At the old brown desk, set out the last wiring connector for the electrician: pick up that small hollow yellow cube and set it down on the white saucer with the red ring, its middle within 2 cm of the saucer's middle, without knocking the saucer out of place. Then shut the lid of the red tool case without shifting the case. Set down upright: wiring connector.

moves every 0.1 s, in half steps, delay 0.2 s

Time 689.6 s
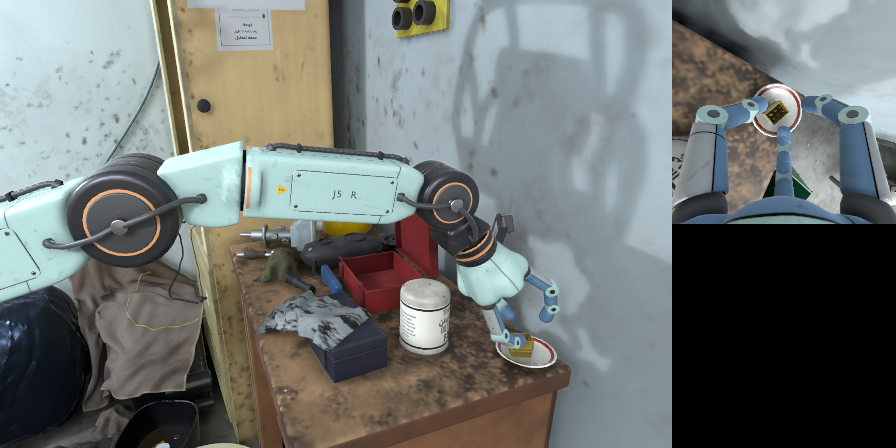C518 R563580382556582513532493406042t500470647i527515647m477513646e442522357

R442430540506494485500
R435434551507492483500
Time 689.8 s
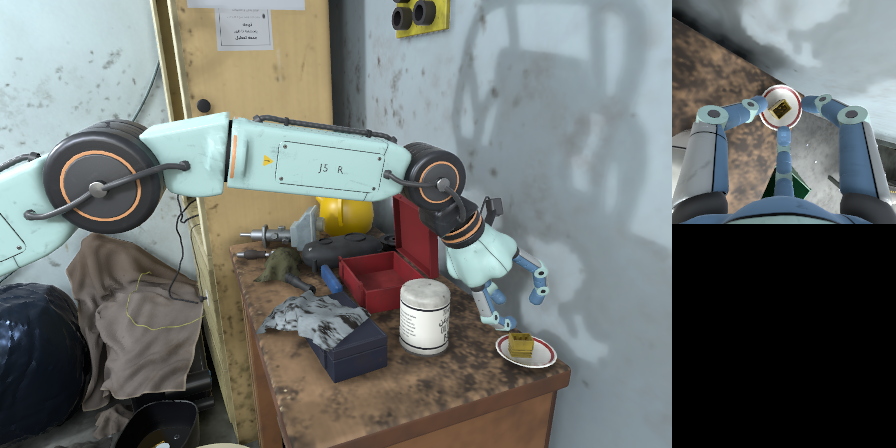C518 R559573385558580515534494406042t500470647i526515647m477513646e437510357

R433444558511490482500
R435452564511488482500
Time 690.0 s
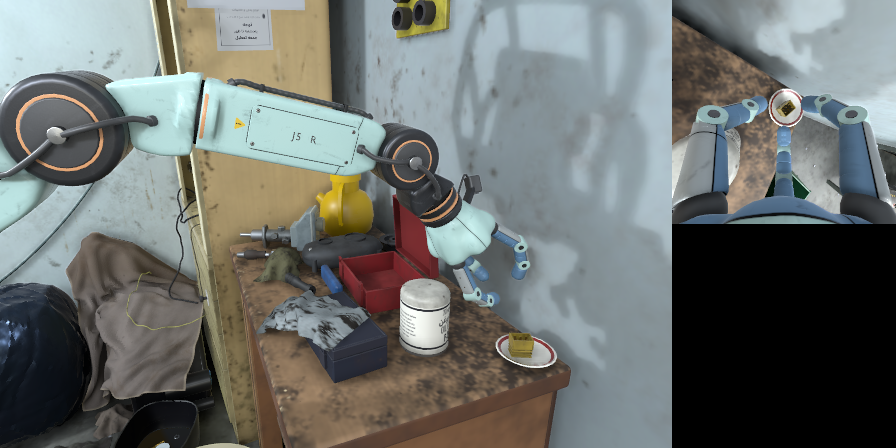C518 R552565391562576519536494407042t500470647i526515647m477513646e429498357

R436460569513488481500
R438468575514488479500
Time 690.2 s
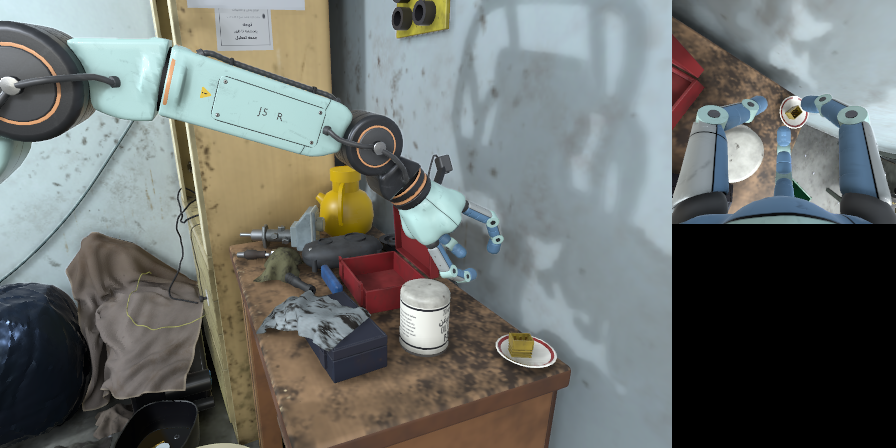C518 R545559397567570524539495408042t500470647i526515647m477513646e422490356

R442478580514488479500
R446484587514488479500
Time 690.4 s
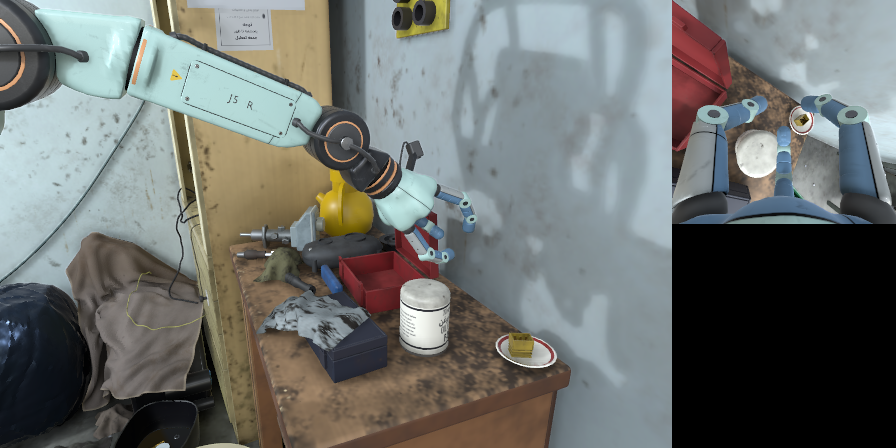C518 R538555405571563531543496410042t500470647i526515647m477513646e416485357

R452494591514488479500
R458502596515488480500
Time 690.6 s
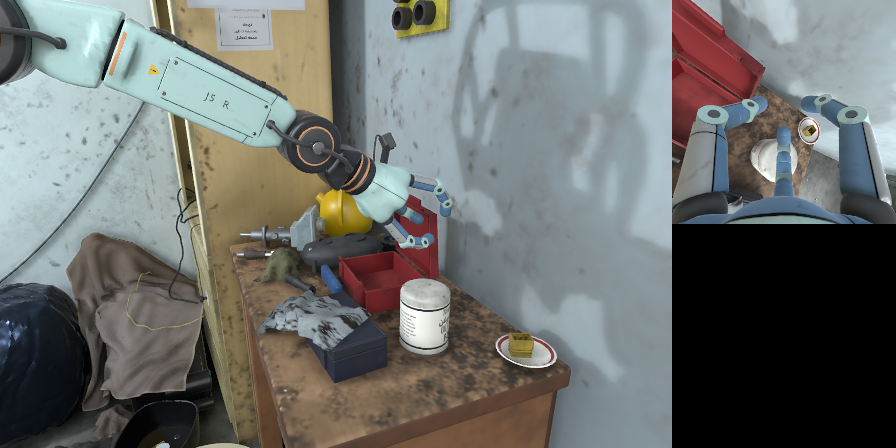C518 R532552414574556537547497412042t500470647i526515647m477513646e413483358

R472512587515490482500
R484520575514490485500
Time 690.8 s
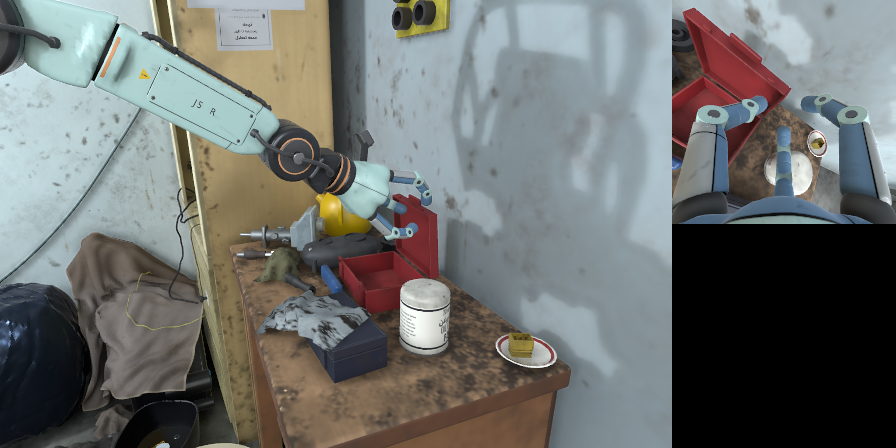C518 R527552424577547543550497414042t500470647i526515647m477513646e412483360

R497522554509494489500
R504516530
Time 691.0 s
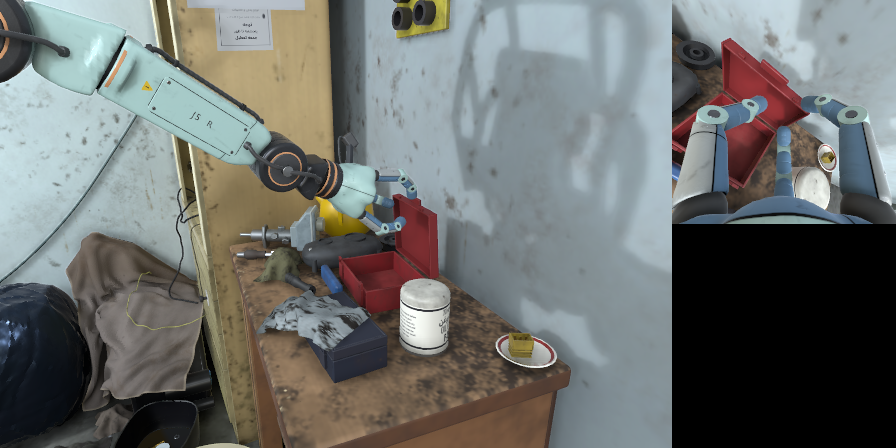C518 R525553433578540548553499415042t500470647i526515647m477513646e414485363

R504510513501498497500
hold
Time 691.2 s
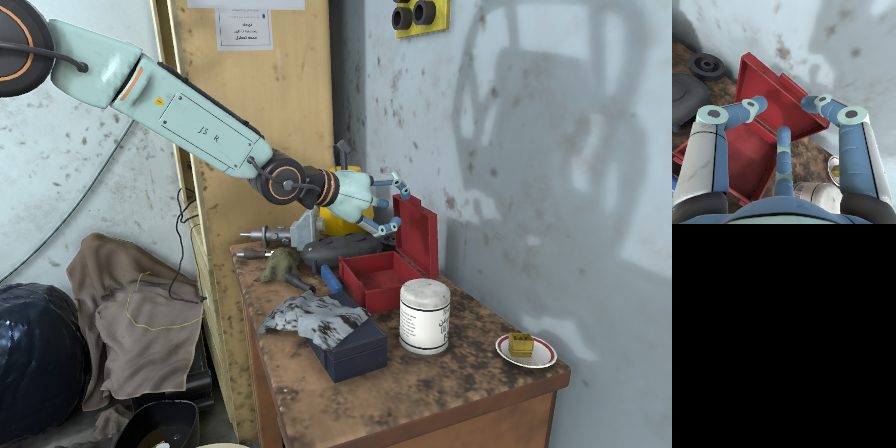C518 R525555438578536551554499416042t500470647i526515647m477513646e415487365

R500502500
hold
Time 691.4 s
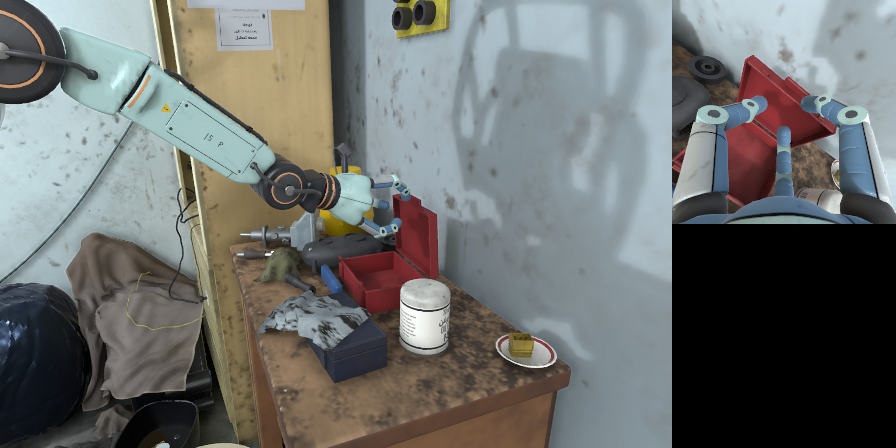C518 R525556440578535551555499417042t500470647i526515647m477513646e416488366

Rt500497500i503502500m498501501
Rt500485500i513507500m486508501
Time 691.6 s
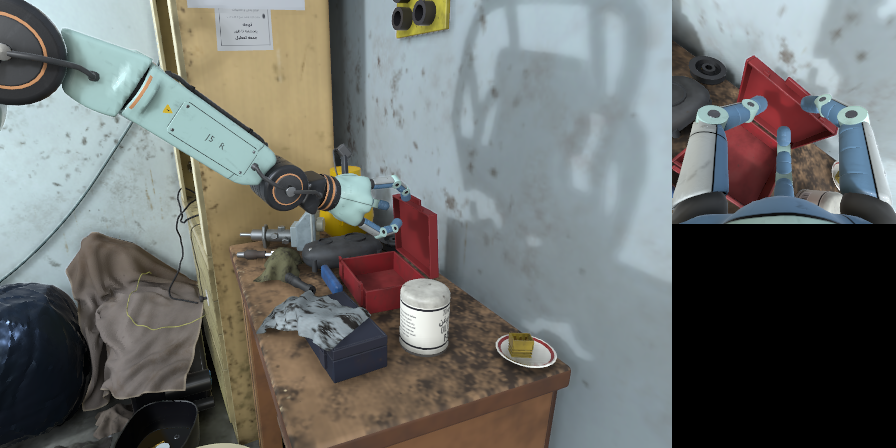C518 R525556440578535551555499417042t500470647i526515647m477513646e416488366

hold
Rm487508500
hold
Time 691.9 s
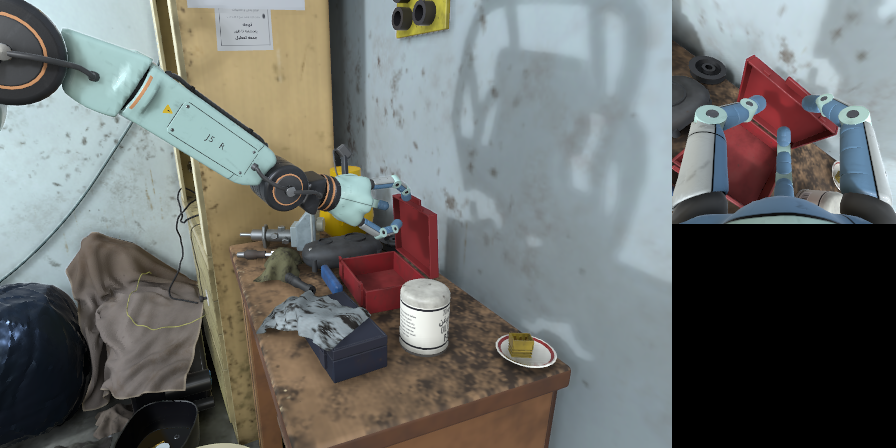C518 R525556439578535551555499417056t500462647i532519647m471516647e416488366

hold
hold
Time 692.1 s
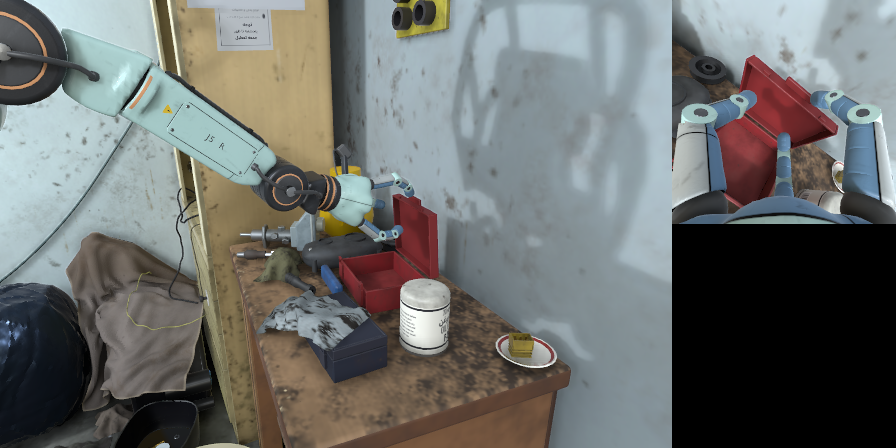C518 R525556439578535551555499417071t500455647i538522647m464521647e416488366

hold
hold
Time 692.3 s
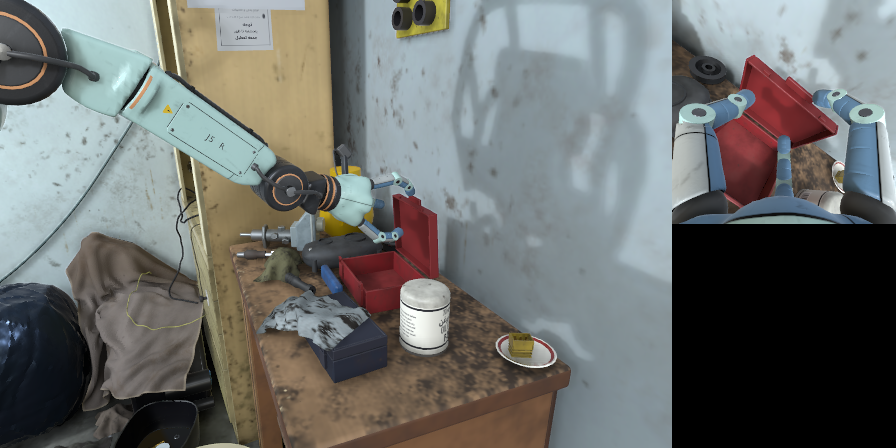C518 R525556439578535551555499417074t500455647i539522647m462522647e416488366

hold
R508500506
R516502511
R527510518
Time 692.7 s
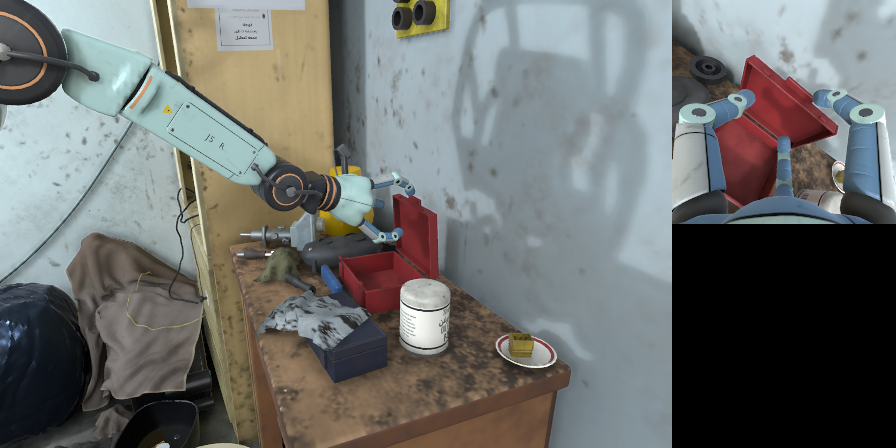C518 R526556440578535551555499417074t500455647i539522647m461522647e416488366

R531516524
R528522520
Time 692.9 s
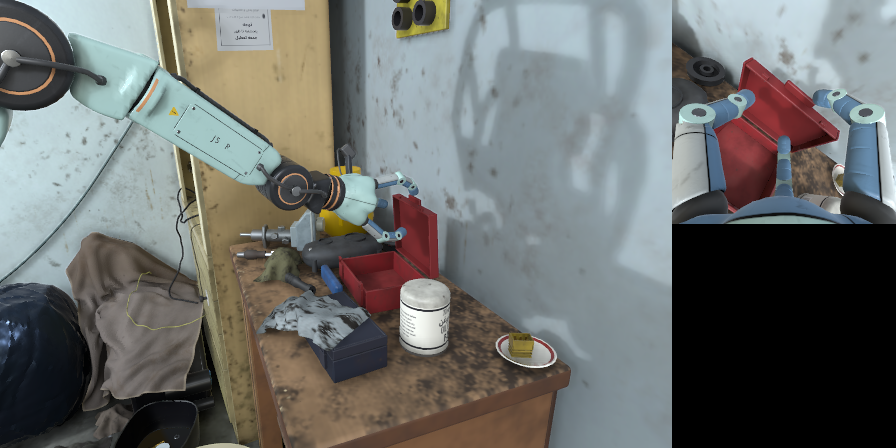C518 R528557442578535551555499417074t500455647i539522647m461522647e418490368

R518522515
R512518511501500497500
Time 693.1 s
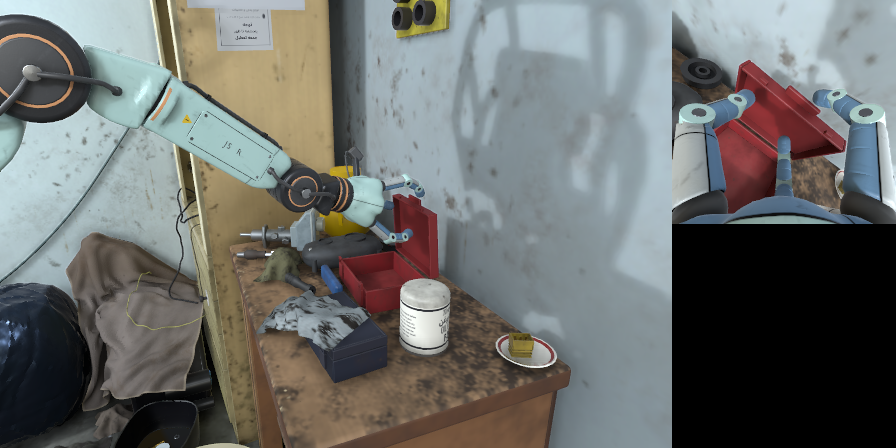C518 R532559444578536551555499417074t500455647i539522647m461522647e421494370

R506518511503500497500
R497518509507502489500
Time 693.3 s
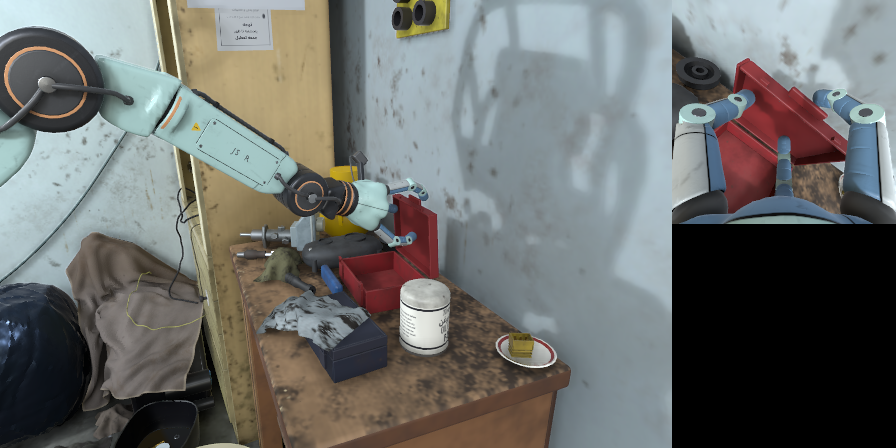C518 R533561445578535551555499417074t500455647i539522647m461522647e422496371

R489520510509502482500
R488516508508500485500i499500500
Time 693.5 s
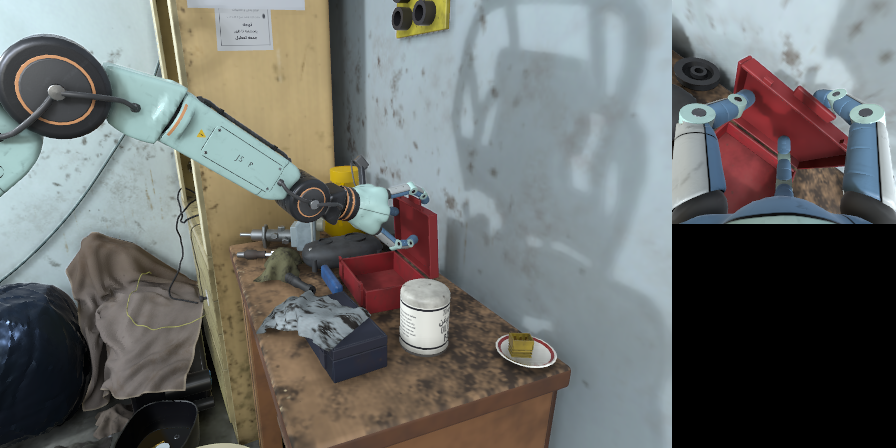C518 R533563447580531552555499416074t500455647i540523647m461522647e423498372

R489510504504500488500i493497500
R487510498504500486500i488493499
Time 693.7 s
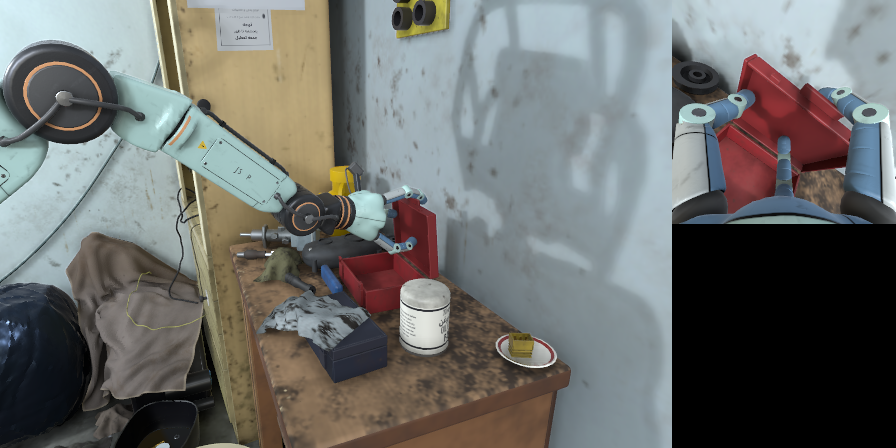C518 R532564447582524553554498416078t500455647i544526647m461522647e424499373

R482510497505502482500i484491498
R473514496510502478500
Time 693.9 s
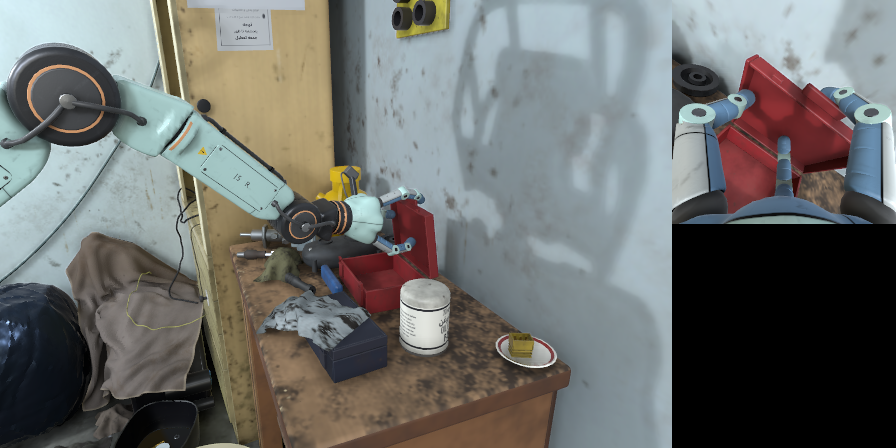C518 R531564447583519553554497416078t500455647i544526647m461522647e424499373

R464518493510502480500
R458518487499498498500
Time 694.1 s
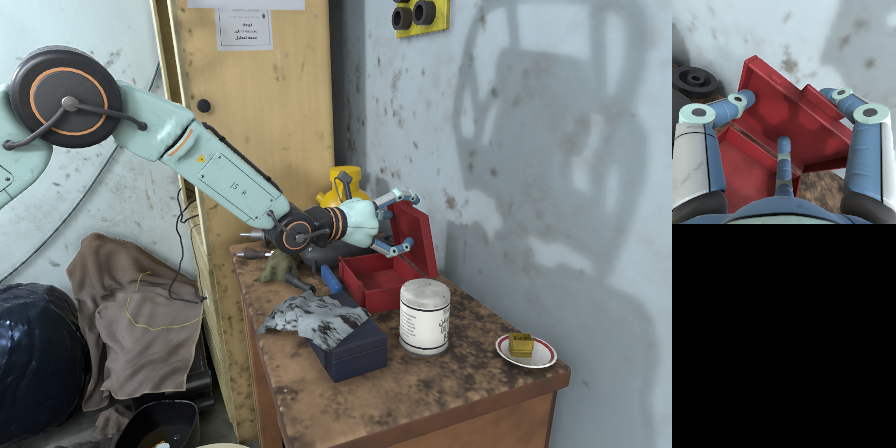C518 R528564446584511553553495415076t500455647i541524646m461522647e424500374

R455518483489496518500
R456516481484494528500
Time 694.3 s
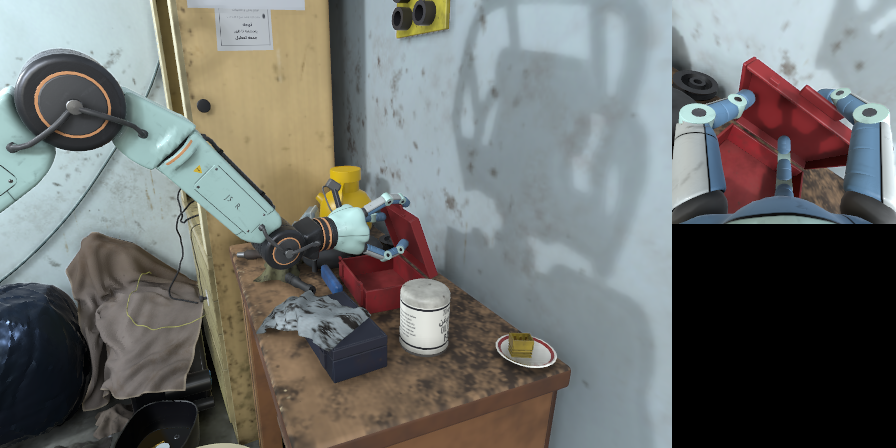C518 R524565445584508553553495416075t500455647i541523646m461522647e423499374

R460518481481494532500
R465516482479494532500
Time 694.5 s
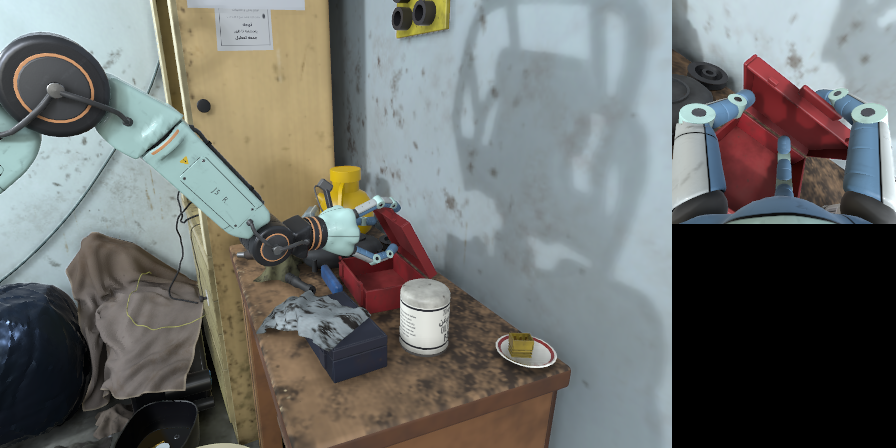C518 R519567443582519554555495417073t500455647i538521646m461522647e420494371

R465512484482494533500
R470510485482496533500
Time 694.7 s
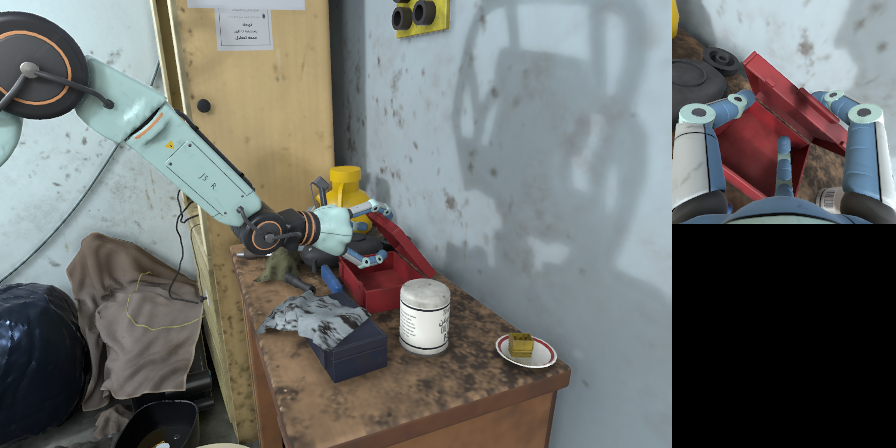C518 R515569441578533553558496418070t500455647i534519645m461522647e417489368

R475508487481496532500
R477508489481494532500
